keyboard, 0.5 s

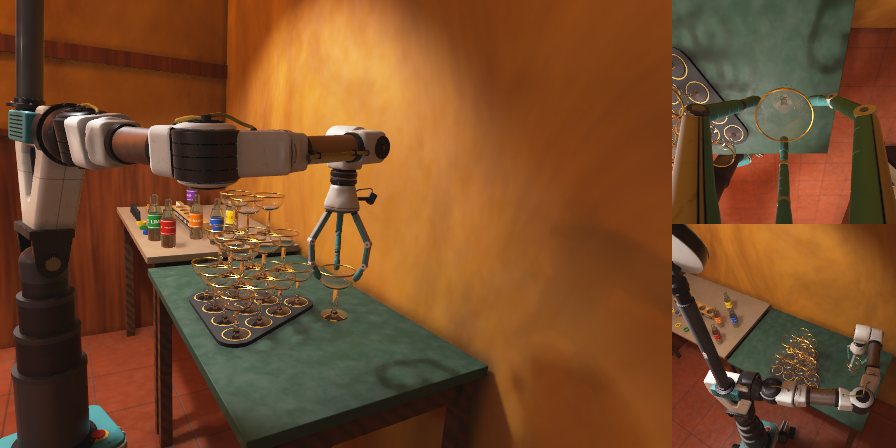R 24 315 978, 0 100 0, 2 0 -100, 80, tips 0 -46 199, 40 24 199, -41 23 199. Base. Camera 534, 1 20 98, 100 -7 0

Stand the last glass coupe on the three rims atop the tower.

> a58 r93 w56 x15
